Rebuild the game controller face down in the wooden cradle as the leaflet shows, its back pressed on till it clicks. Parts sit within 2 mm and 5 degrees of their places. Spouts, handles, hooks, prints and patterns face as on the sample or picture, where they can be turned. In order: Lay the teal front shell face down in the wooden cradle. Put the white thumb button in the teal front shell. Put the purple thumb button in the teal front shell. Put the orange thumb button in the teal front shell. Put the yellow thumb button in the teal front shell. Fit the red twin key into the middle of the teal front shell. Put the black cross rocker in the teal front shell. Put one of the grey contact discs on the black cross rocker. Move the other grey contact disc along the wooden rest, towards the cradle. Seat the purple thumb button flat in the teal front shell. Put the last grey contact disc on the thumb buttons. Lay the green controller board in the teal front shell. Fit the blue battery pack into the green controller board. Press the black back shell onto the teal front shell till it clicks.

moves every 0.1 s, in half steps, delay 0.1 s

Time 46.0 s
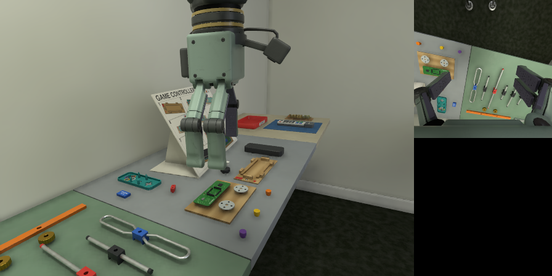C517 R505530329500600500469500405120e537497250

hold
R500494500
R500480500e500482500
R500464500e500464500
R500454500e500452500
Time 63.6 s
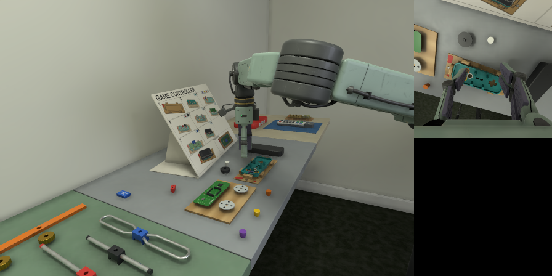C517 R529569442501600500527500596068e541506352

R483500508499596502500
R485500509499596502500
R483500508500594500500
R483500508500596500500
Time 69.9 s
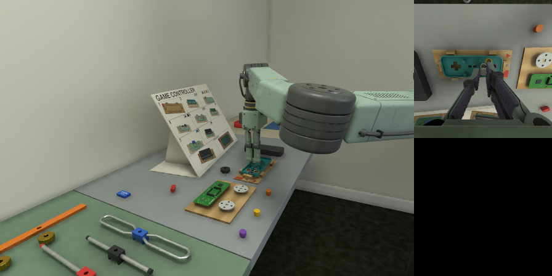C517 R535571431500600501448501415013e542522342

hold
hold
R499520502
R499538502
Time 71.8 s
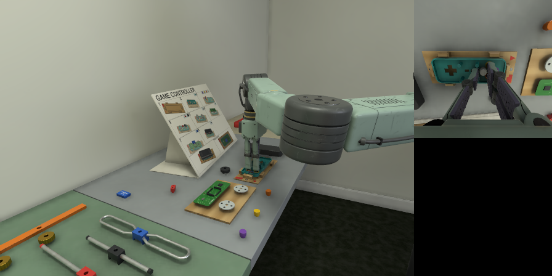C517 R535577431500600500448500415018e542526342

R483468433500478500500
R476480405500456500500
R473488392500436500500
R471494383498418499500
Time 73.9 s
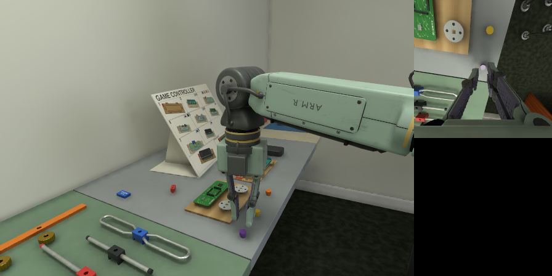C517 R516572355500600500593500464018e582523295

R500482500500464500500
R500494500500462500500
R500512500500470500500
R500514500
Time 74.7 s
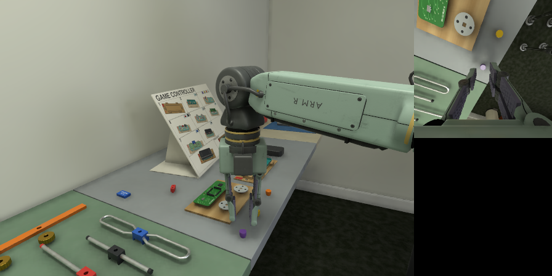C517 R516572355500600500599500489027e582522295

R500522500500504500500
R500540500500506500500
R499542502500506500500
R500530500
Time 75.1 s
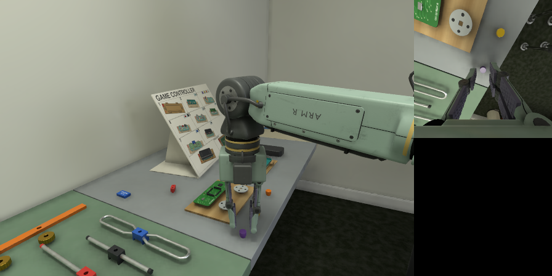C517 R515577355500600500599500487027e583524295

R500516500
R500506500
hold
R500500500
hold
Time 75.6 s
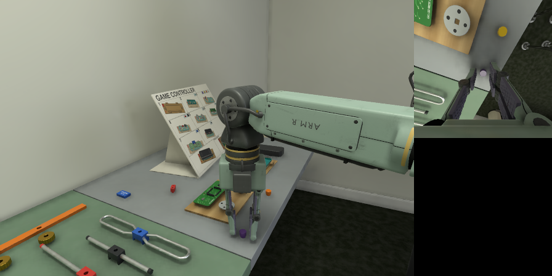C517 R515580355500600500599500486027e583526295

hold
hold
R498500499
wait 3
R502498501500500500484
hold
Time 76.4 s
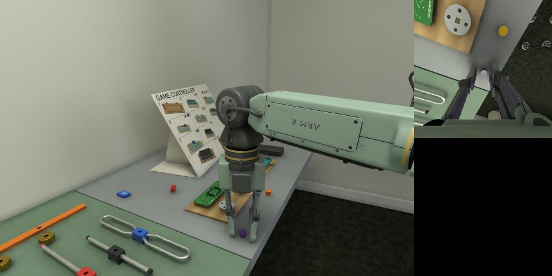C517 R515580355500600500599500486027e583526295

hold
hold
hold
hold
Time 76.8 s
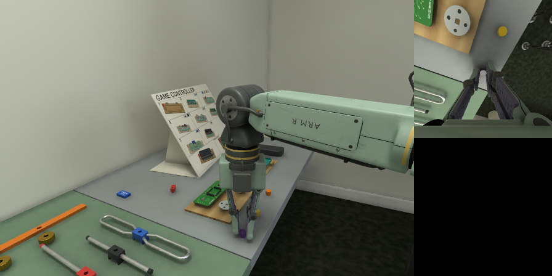C517 R515580355500600500599500486013e583526295

R500502500500500500497
R500502500500500500497
R500500500500500500497
R500500500500500500497
R500500500500500500497
R500500500500500500497
R500500500500500500497
R500500500500500500497
R500500500500500500497
R500500500500500500497
R500488500500500500497
R499464502500500500497
R503446518500500500497
R512444545500504500497
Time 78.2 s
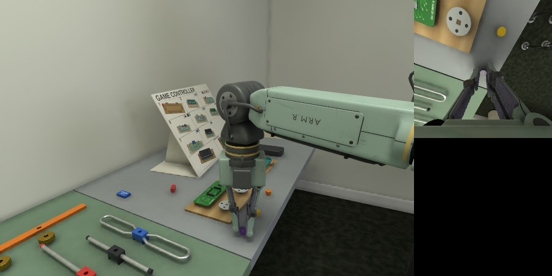C517 R515577355500600500599500486013e583524295

R518456577500510500497
R523472606500518500497e444484538
R527486623500524500497e433490548
R529496628500530500497e426494558
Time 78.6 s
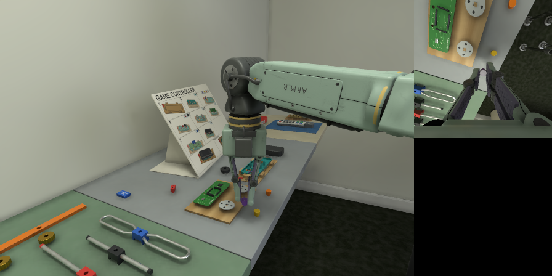C517 R519568369500600500598500479013e575519300

R529500628500534500500e424496566
R529500628500536500497
R528500626501534498500
R529502628501530498500
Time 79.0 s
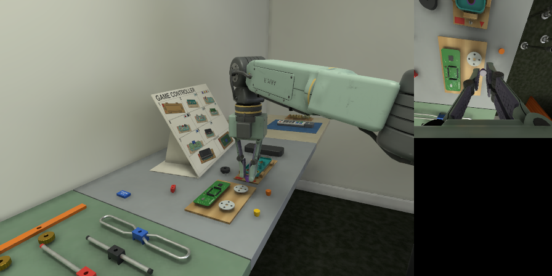C517 R525567395500600499591500458013e560517313

R524504616502524501500
R520506600502516501500
R516510573502510501500
R510516541
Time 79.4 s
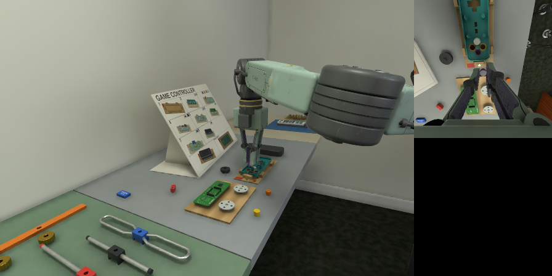C517 R530568420500600499582500442013e547516332

R505518519
hold
hold
hold
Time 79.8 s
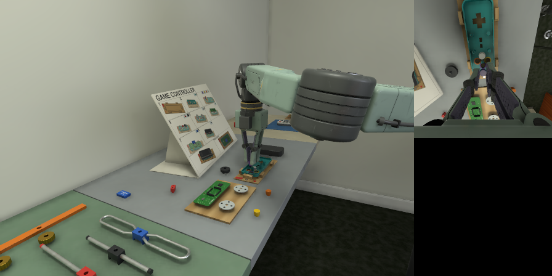C517 R531571426500600500581500441013e545517337

hold
R500500500
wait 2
R502518501
R502536504
R502540504
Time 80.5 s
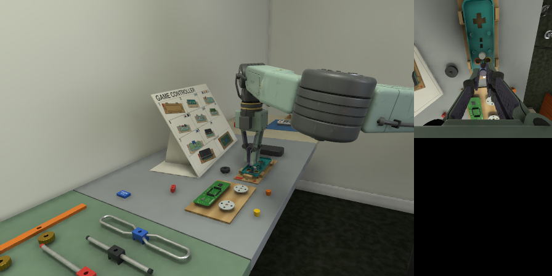C517 R532572426500600500581500441013e545517336

R502528501
R500516500
R500506500501500498500
hold
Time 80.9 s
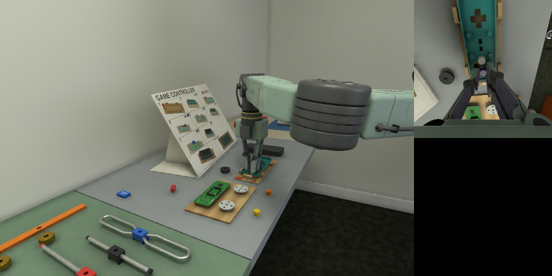C517 R532578426500600500581500441013e544520337

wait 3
R500502500
hold
hold
R500502500500500500504
hold
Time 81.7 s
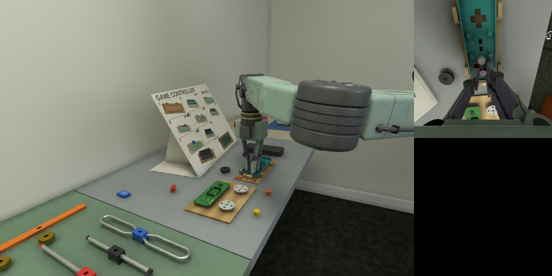C517 R532578426500600500581500441013e544520337

hold
hold
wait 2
R500482496
R503462488500496500500
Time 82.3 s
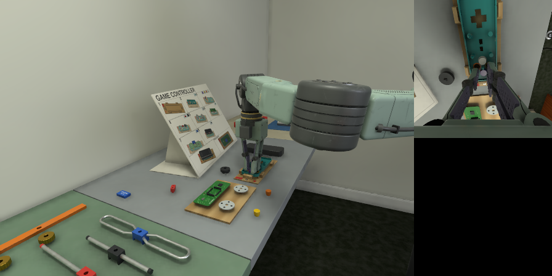C517 R532578426500600500581500441017e544520337

R508456460500478500500
R514464431500454500500
R519480408500428500500
R520492407500416500500
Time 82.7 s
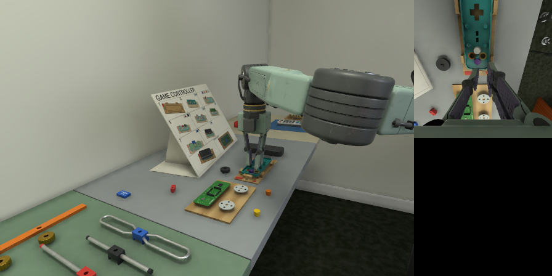C517 R533571418500600500589500454017e548516330

R521500409500418500500e564496420
R519504416500432500500
R514512440498460499500
R507516466498484499500
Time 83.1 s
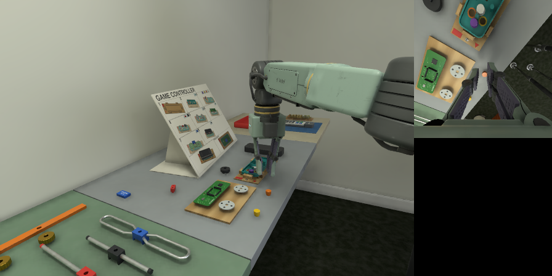C517 R538570400499600501600501507017e561515313

R503514488
hold
R500500500500500500500
hold
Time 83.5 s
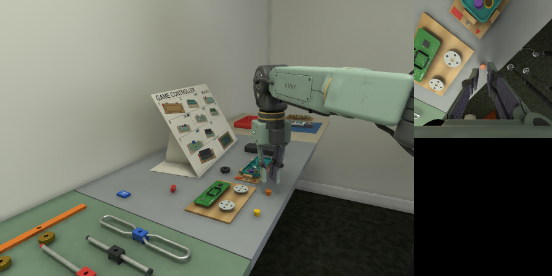C517 R538572395500600500599500514017e565516309

hold
R499522502500504500510
R499540502
R500544500500504500500
R500530500
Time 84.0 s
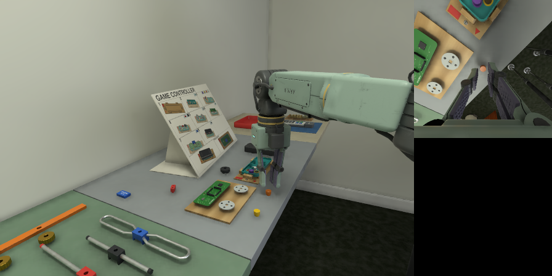C517 R538576396500600500599500513023e564518309

R500516500
hold
hold
hold
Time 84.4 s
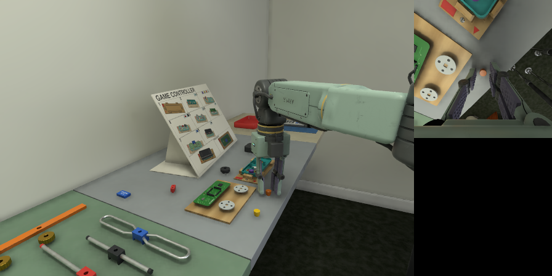C517 R538580396500600500599500512027e564519309

R500500500500500500483
hold
hold
hold
R500498500
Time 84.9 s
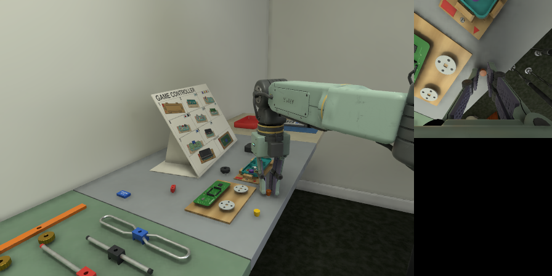C517 R538580396500600500599500512014e564519309

hold
hold
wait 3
R500476500
R499452506500498500500
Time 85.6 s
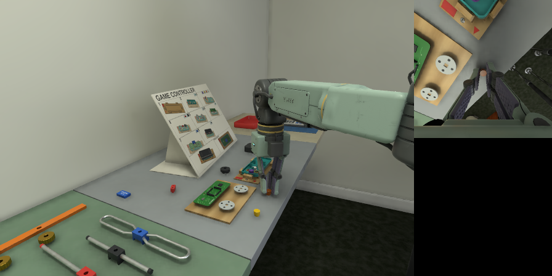C517 R538580396500600500599500512013e564519309

R492440528500484500500
R488446554500466500500
R482464574498440499500
R481482580500420500500
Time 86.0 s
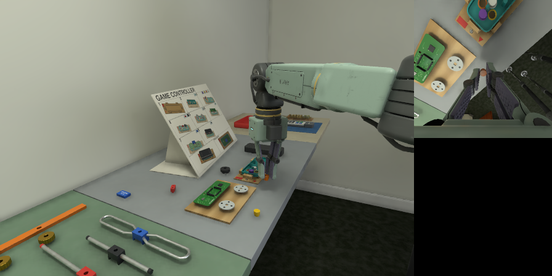C517 R537570401500600500597500524013e561513314

R481494584500406500500
R484500579502406501500
R483504581502414501500
R482506578502428501500
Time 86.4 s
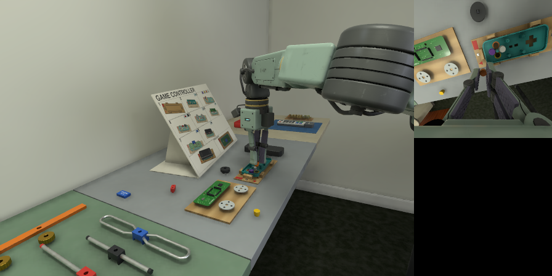C517 R533567418500600499566500575013e551505329

R486512557502458501500
R492516532502482501500
R497514512
hold
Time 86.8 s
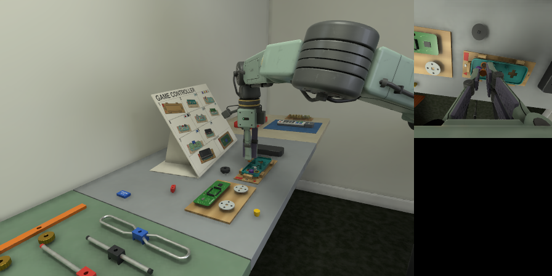C517 R531570430500600500537500593013e546503341

R500500500500500500500
hold
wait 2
R501520498
R501538498500498500500e494524494
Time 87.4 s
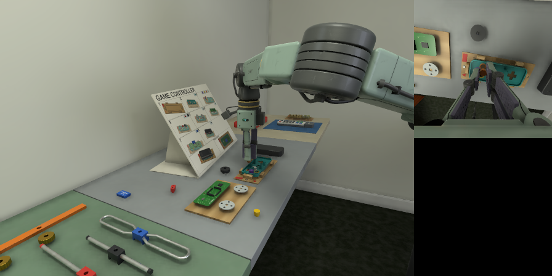C517 R530570430500600500537500593013e546503341

R501540498
R500528500
R503514499
hold
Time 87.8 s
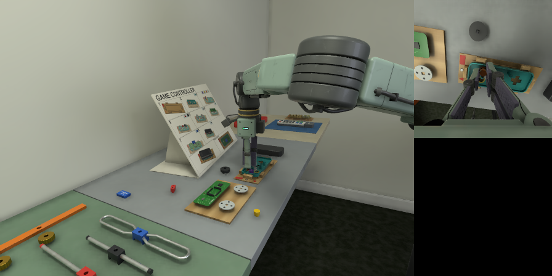C517 R530577430500600500536500593013e545507341

hold
hold
R500502500500500500505
hold
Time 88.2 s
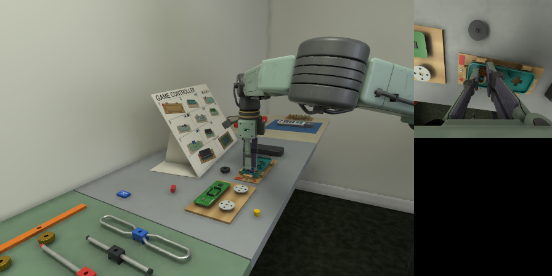C517 R531578430500600500536500593013e545507341

hold
hold
hold
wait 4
R499482497
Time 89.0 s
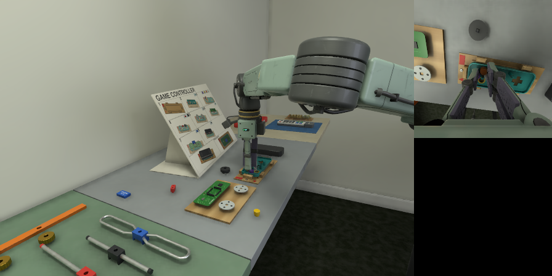C517 R531578430500600500536500593018e545507341

R499466490
R497462463
R494470430500496500500
R491480400500492500500
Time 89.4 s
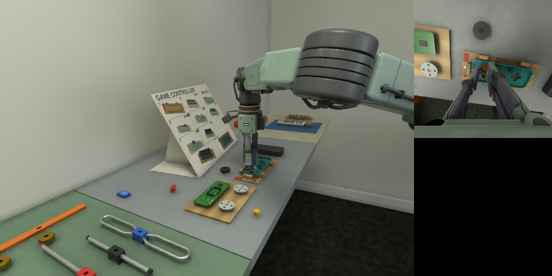C517 R531572427500600500536500593018e547505338

R491488386500490500500
R490496379500488500500
R490498379500486500500
R492500377498486499500e575514417
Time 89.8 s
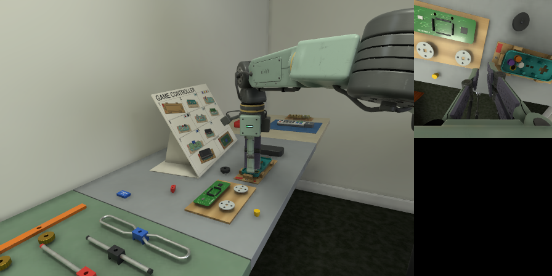C517 R529569405499600500530500596018e559504319

R492502384498488499500e572516429
R493504394498492499500
R493506416498494499500
R495512443
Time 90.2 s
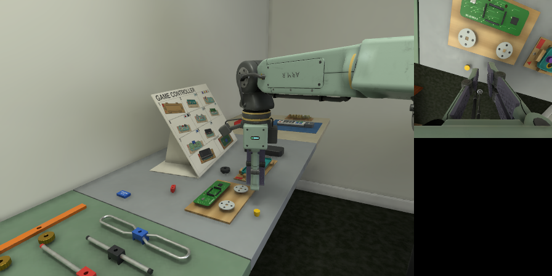C517 R527570381500600501522500598018e574506304

R497516470
R498512487
R499504497500500500500
hold
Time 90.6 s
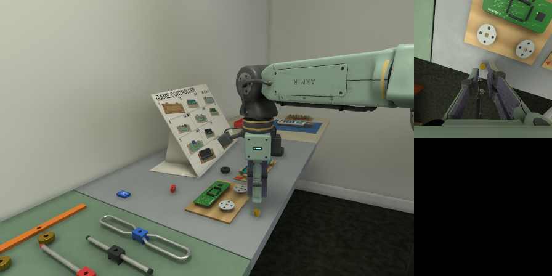C517 R526572373500600500520500598018e579508300

hold
hold
R500522500500502500509
R498542499500504500500
R498544499500504500500
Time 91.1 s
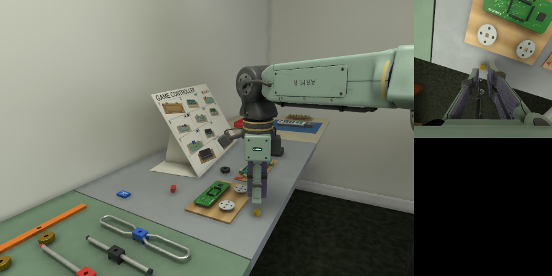C517 R526573373500600500520500598019e579509300

R500530500
R500514500
R500506500
hold
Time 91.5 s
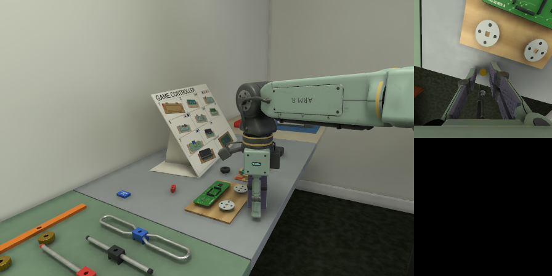C517 R526580373500600500522500598027e578512299

hold
R500498500500500500484
hold
hold
hold
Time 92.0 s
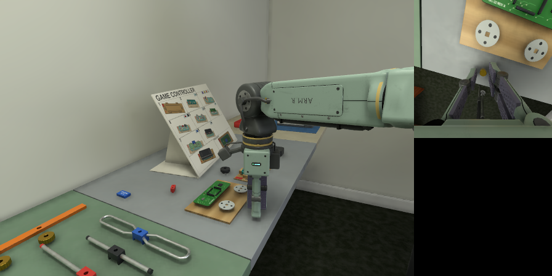C517 R526580373500600500522500598022e578512299

hold
hold
R501500498500500500497
R501500498500500500497
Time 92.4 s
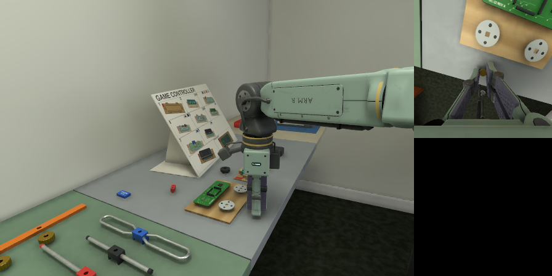C517 R526580373500600500522500598013e578512299

R500500500500500500497
R499500502500500500497
R500500500500500500497
R500500500500500500497
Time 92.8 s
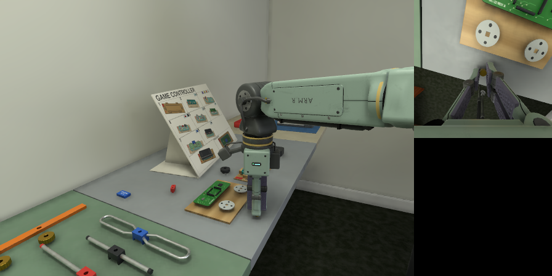C517 R526580373500600500522500598013e578512299

R500500500500500500497
R500500500500500500497
R500500500500500500497
R500500500500500500497
R500496500500500500497
R500476500500500500497
R500454504
R505446526500504500500
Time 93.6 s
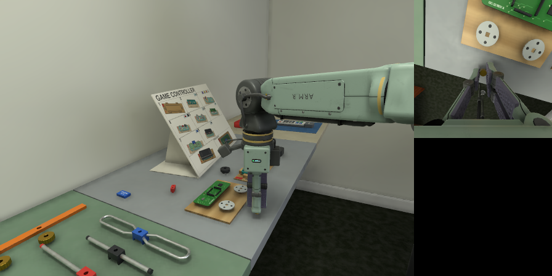C517 R526577373500600500522500598013e579511299

R510450553500508500500
R516464585500518500500
R520478609500528500500
R522492620500536500500
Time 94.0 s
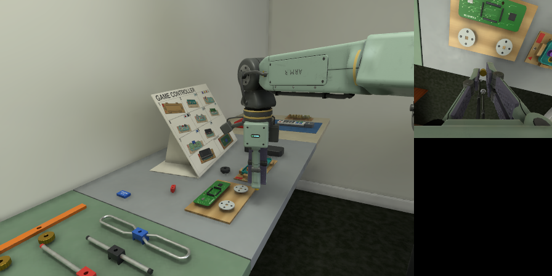C517 R528568385500600500531500595013e573505304

R523498622500540500497
R523500622500542500497
R522502617501538498497
R521504603503528499497e442510582
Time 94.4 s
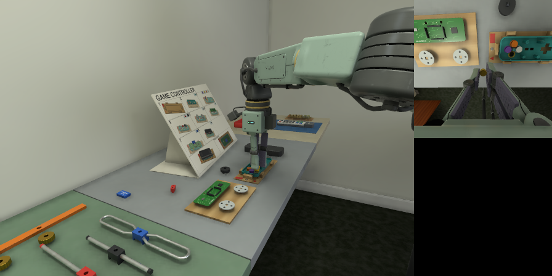C517 R533567410500600499556501583013e557503321

R517508586502518501500
R512512557502510501497
R505516529502504501497
R501512510
